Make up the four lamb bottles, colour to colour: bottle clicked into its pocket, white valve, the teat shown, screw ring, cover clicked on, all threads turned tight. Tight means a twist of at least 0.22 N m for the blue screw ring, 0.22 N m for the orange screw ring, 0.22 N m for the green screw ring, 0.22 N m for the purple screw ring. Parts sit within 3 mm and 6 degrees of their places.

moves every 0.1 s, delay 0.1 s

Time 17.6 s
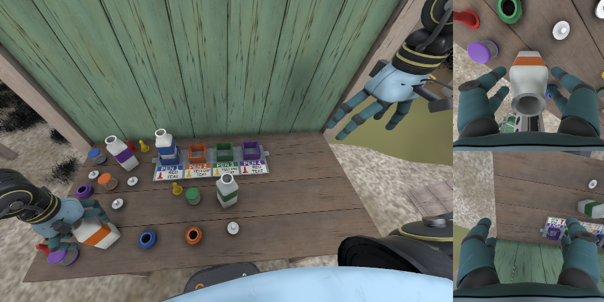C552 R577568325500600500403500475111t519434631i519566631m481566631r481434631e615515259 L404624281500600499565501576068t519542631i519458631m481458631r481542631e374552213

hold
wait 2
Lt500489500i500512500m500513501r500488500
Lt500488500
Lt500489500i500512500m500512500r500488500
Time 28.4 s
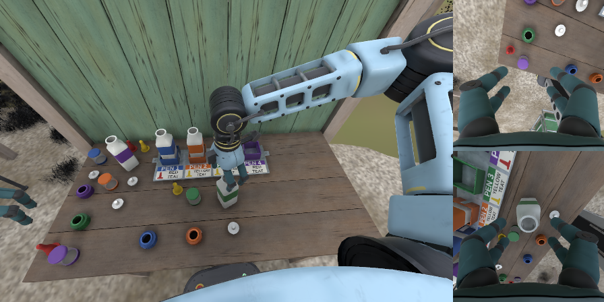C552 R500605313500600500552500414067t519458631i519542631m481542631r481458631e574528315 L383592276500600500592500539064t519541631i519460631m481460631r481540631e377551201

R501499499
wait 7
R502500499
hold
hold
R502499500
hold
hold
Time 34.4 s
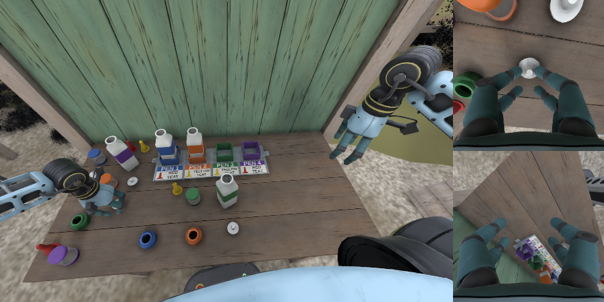C552 R581593329499600500452500412067t519458631i519542631m481542631r481458631e622560268 L403645302500600500597500523016t519516631i519483631m481483631r481517631e376557238

Lt500494500i500505500m500505500r500494500
Lt500499500i500501500m500505500r500494500
Lt500500499m500505500r500494500
Lm500505500r500494500
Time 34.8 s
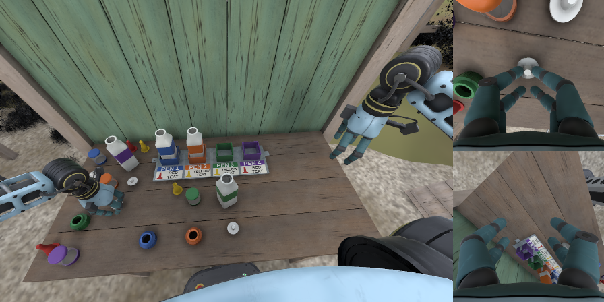C552 R581593329499600500452500412067t519458631i519542631m481542631r481458631e622560268 L403645302500600500597500523011t519512632i519485632m481489631r481510631e376557238

Li500501499m500505500r500495500
Lm500505500
Lt500496499i500507498m500504498r500495498
L500499499t500493497i500512496m500509495r500491495
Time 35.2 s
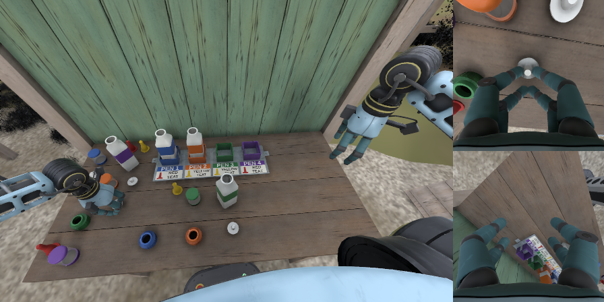C552 R581593329499600500452500412067t519458631i519542631m481542631r481458631e622560268 L403645302500600500597500523011t519513631i519485631m481493632r481506632e376557238

L500496499t500493497r500490494
L500488499t500493497
L501477501
L505461505500501500500i500511496r500491496
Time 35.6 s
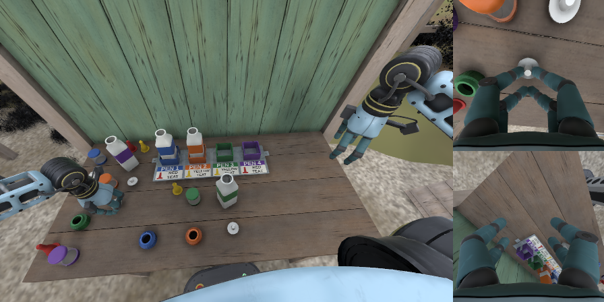C552 R581593329499600500452500412067t519458631i519542631m481542631r481458631e622560268 L403643302500600500597500523009t519512631i519487631m481493631r481505631e376557238

L510448512499502500500
L517442522499503500500
L524441531499504500500
L531446540500504500500e515482541
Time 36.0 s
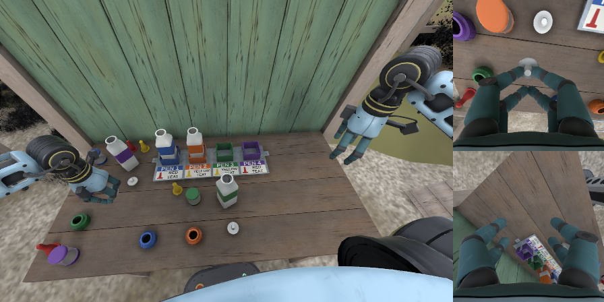C552 R581593329499600500452500412067t519458631i519542631m481542631r481458631e622560268 L406626308500600500598500520009t519512631i519487631m481493630r481505631e376553239

L536451547500504500500
L539458551500504500500
L541463554500504499500
L542467555500505499500
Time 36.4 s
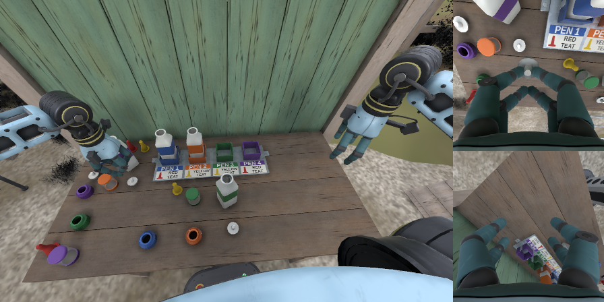C552 R581593329499600500452500412067t519458631i519542631m481542631r481458631e622560268 L418610324499600499599501516009t519512631i519487631m481493630r481505631e381547254

L542469555501505500500
L540473551501504500500
L537476546501503500500
L530483538
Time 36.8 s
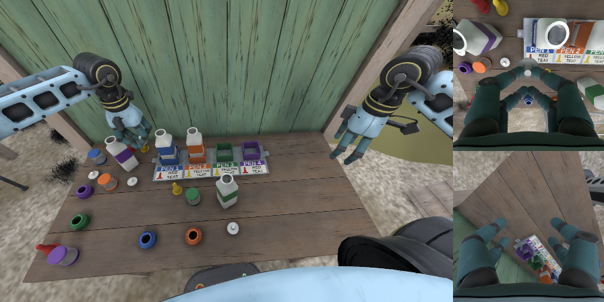C552 R581593329499600500452500412067t519458631i519542631m481542631r481458631e622560268 L431600342500600499599500511009t519512631i519487631m481493630r481505631e395544272

L523490531502501500500
L514501520
L507509511
L502510504
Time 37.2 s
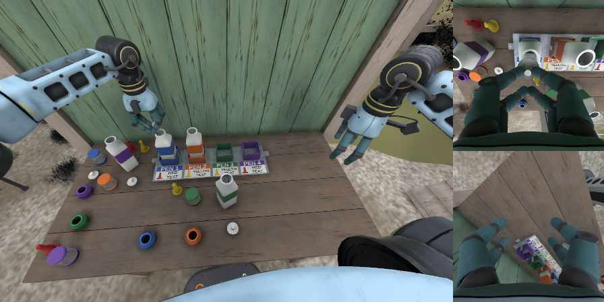C552 R581593329499600500452500412067t519458631i519542631m481542631r481458631e622560268 L439597352500600499600500509009t519512631i519487631m481493630r481505631e408543281

hold
hold
hold
hold
hold
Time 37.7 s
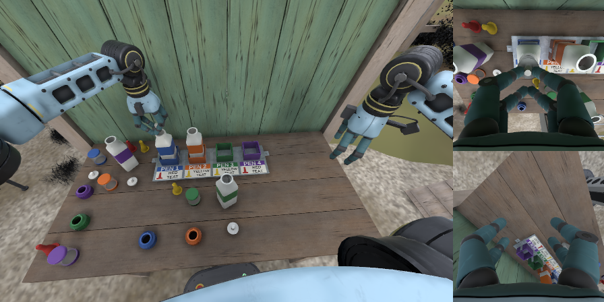C552 R581593329499600500452500412067t519458631i519542631m481542631r481458631e622560268 L439600353500600500600500509009t519512631i519487631m481493630r481505631e410544282

hold
hold
L498500498
hold
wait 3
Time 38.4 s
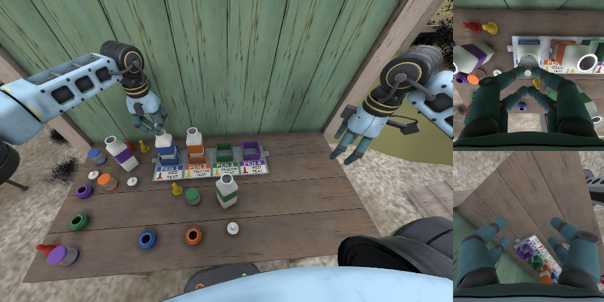C552 R581593329499600500452500412067t519458631i519542631m481542631r481458631e622560268 L439600353500600500600500509009t519512631i519487631m481493630r481505631e409544282

L500502499
L500505500
L500509500
L500511499
L500512498
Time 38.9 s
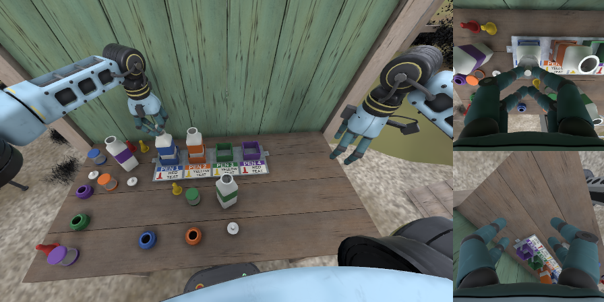C552 R581593329499600500452500412067t519458631i519542631m481542631r481458631e622560268 L439602354500600500600500509009t519512631i519487631m481493630r481505631e410545282

L499511498
L499509498
L499507499
hold
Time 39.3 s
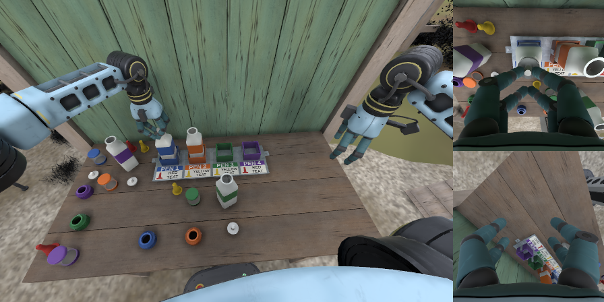C552 R581593329499600500452500412067t519458631i519542631m481542631r481458631e622560268 L439606353500600500600500509009t519512631i519487631m481493630r481505631e410547282

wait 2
Lt500495498i500508497m500506497r500493497
L499499498t500498499i500503499m500502499r500498499
Lt500501500i500499500m500499500r500501500
L500497498t500503500i500497500m500497500r500503500
L500490499t500505500i500495500m500495500r500505500
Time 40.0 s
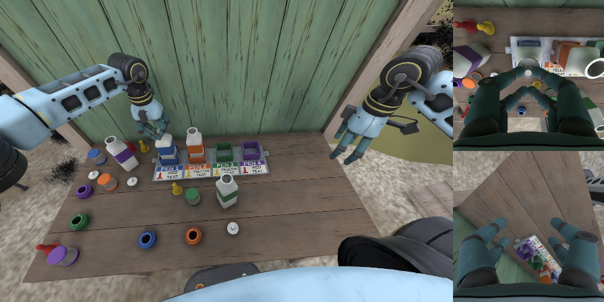C552 R581593329499600500452500412067t519458631i519542631m481542631r481458631e622560268 L439606353500600500600500509010t519513631i519486631m481492631r481506631e410547282

L501483497t500511500i500489500m500487500r500515500
L505481490500501500500t500507500i500494500
L510485480500502500500
L518494467500505500500
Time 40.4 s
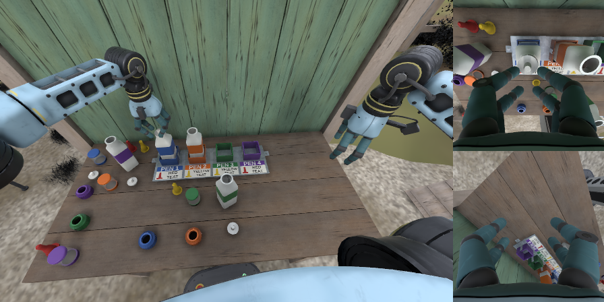C552 R581593329499600500452500412067t519458631i519542631m481542631r481458631e622560268 L440602353500600500600500509028t519522631i519478631m481482631r481517631e409545282

L525503456499508499500e481496488
L533511446499512499500
L538516440499515500500
L541519436499517500500
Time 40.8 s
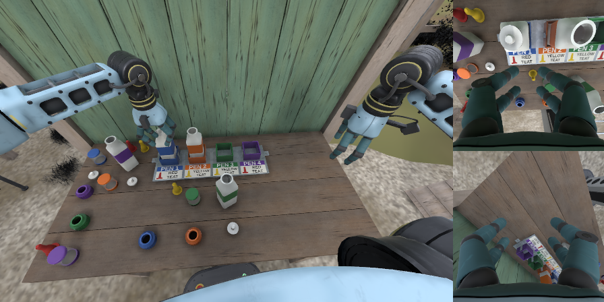C552 R581593329499600500452500412067t519458631i519542631m481542631r481458631e622560268 L450602338500600500600500499028t519522631i519478631m481479631r481522631e402543277

L542520435499518500500
L544521436499518499500
L545521438499519499500
L547522440499519499500
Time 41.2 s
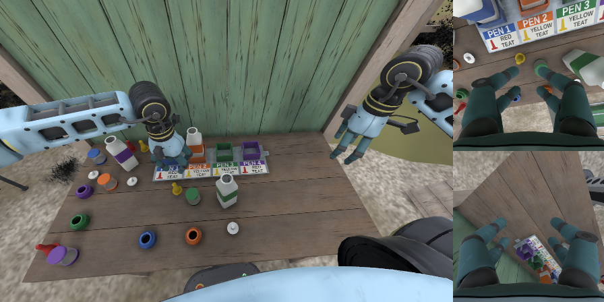C552 R581593329499600500452500412067t519458631i519542631m481542631r481458631e622560268 L464609317499600501598501479028t519522631i519478631m481479631r481522631e401545277

L549524442499518499500e524508516
L552525445499518499500
L554526448499518499500
L553526452499517499500
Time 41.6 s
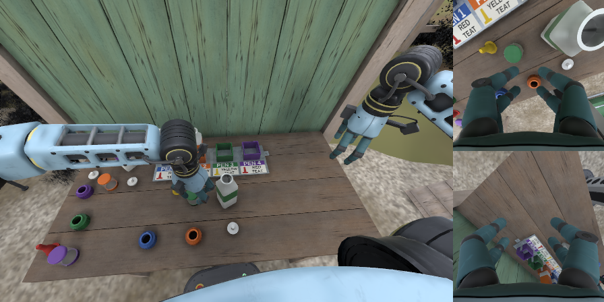C552 R581593329499600500452500412067t519458631i519542631m481542631r481458631e622560268 L479616301499600500592501461028t519522631i519478631m481479631r481522631e407548281

L550526458500514499500
L542526466500510499500
L533526474500507499500
L521524484
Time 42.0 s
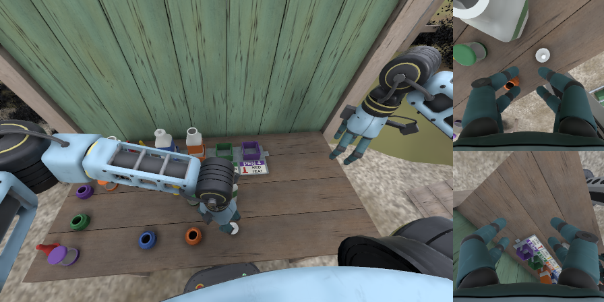C552 R581593329499600500452500412067t519458631i519542631m481542631r481458631e622560268 L496625287499600500584501446028t519522631i519478631m481479631r481522631e422553288

L510522491
L503514496
L500507498
hold
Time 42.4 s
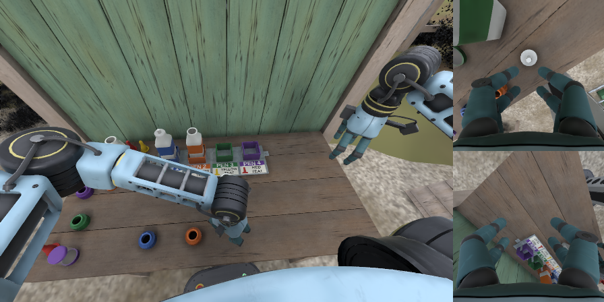C552 R581593329499600500452500412067t519458631i519542631m481542631r481458631e622560268 L501633283500600500582500443028t519522631i519478631m481479631r481522631e428558289

hold
hold
L500507500
L500515500
L500523500
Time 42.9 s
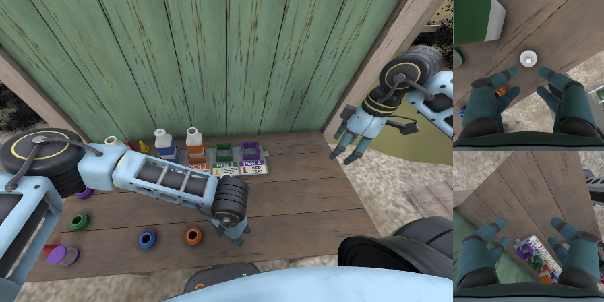C552 R581593329499600500452500412067t519458631i519542631m481542631r481458631e622560268 L502635284500600500582500443028t519522631i519478631m481479631r481522631e428559289

L500525500
L500523499
L500519499
L499512499
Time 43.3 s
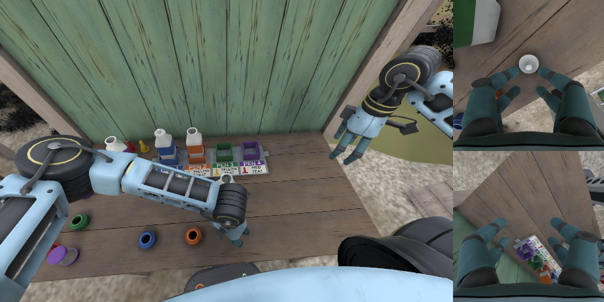C552 R581593329499600500452500412067t519458631i519542631m481542631r481458631e622560268 L502642284500600500582500443028t519522631i519478631m481479631r481522631e430562289

hold
hold
hold
hold
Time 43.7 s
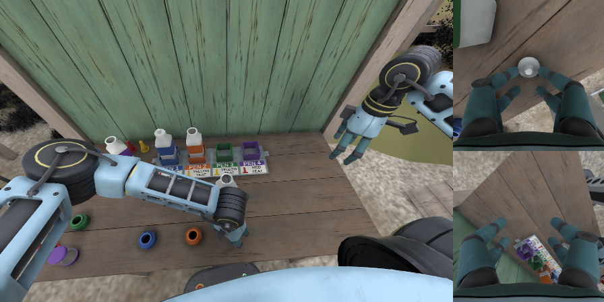C552 R581593329499600500452500412067t519458631i519542631m481542631r481458631e622560268 L502645284500600500582500443028t519522631i519478631m481479631r481522631e430564288

Lt500496500i500505500m500504500r500495500
L500500499
Lt500496500i500505500m500504500r500495500
Lt500496500i500505500m500504500r500495500
Lt500496500i500505500m500504500r500495500
L499500499t500496500i500505500m500504500r500495500
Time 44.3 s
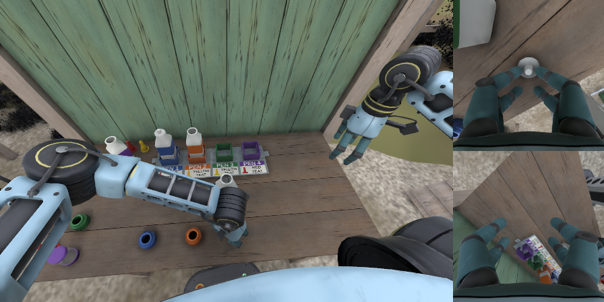C552 R581593329499600500452500412067t519458631i519542631m481542631r481458631e622560268 L502645284500600500582500443017t519517631i519483631m481483631r481516631e430564288

Lt500496500i500505500m500504500r500495500
Lt500496500i500506500m500504500r500495500
Lt500501500i500500499m500504500r500495500
Li500500499m500504500r500495500
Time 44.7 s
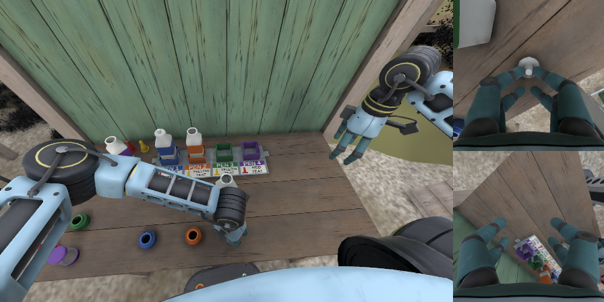C552 R581593329499600500452500412067t519458631i519542631m481542631r481458631e622560268 L502645284500600500582500443010t519514631i519487632m481488631r481510631e430564288

Lm500504500r500495500
Lm500504500
L500499498m500504500
L499496498t500499499i500502499m500502499r500498499
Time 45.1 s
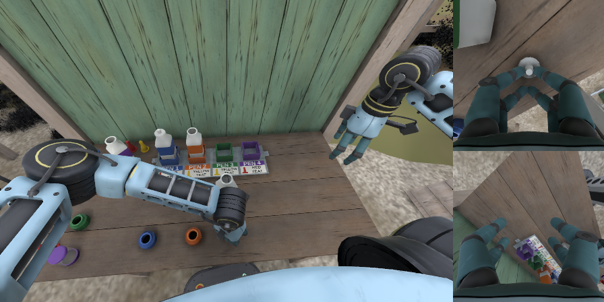C552 R581593329499600500452500412067t519458631i519542631m481542631r481458631e622560268 L502645284500600500582500443012t519515631i519487631m481492631r481506632e430564288

L499487499t500495498i500507497m500506497r500493496
L499476500501499500500t500493498i500511496m500509495r500489495
L498459502501496500500
L497445504500494500500
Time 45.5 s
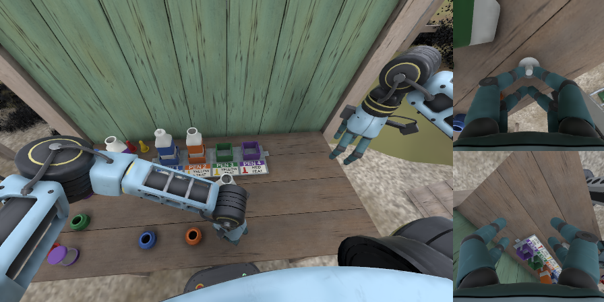C552 R581593329499600500452500412067t519458631i519542631m481542631r481458631e622560268 L502640284500600500583500444009t519514630i519488630m481493630r481504631e429562289

L495434508500490500500
L493428513500487500500i500509497
L489427520500485500500
L485431528499484500500
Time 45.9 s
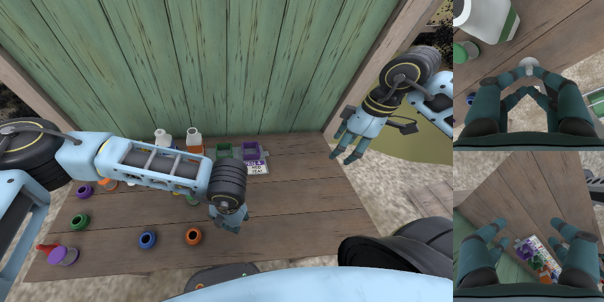C552 R581593329499600500452500412067t519458631i519542631m481542631r481458631e622560268 L500618288501600501589500454009t519514631i519488631m481492630r481504631e425552289

L481440538499484500500
L477449547499485501500
L473461556500485501500
L470472562500484500500
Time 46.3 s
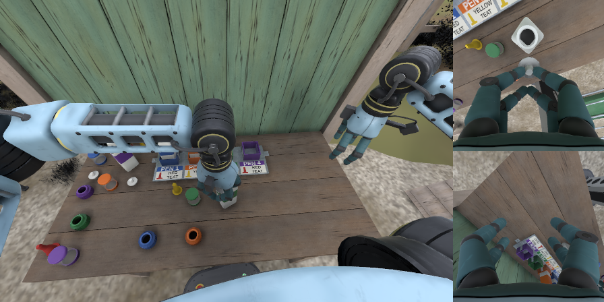C552 R581593329499600500452500412067t519458631i519542631m481542631r481458631e622560268 L494599301500600500595500470009t519514631i519488631m481492630r481504631e419543286

L468484567501484500500
L466493569501484500500
L466499571501484500500
L465502570501484501500
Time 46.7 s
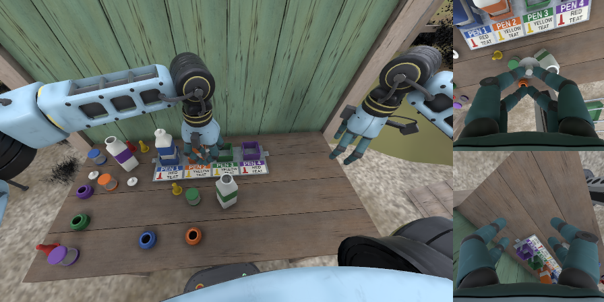C552 R581593329499600500452500412067t519458631i519542631m481542631r481458631e622560268 L483593323501600500599499488009t519514631i519488631m481492630r481504631e416541285

L467503567501485501500
L469503563501487501500
L473506553502490500500
L478509543502494500500
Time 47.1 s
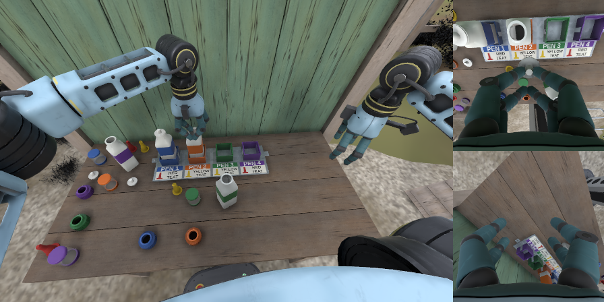C552 R581593329499600500452500412067t519458631i519542631m481542631r481458631e622560268 L472594346500600499600500505009t519514631i519488631m481492630r481504631e422543287

L485513528
L491515515
L496512506
hold
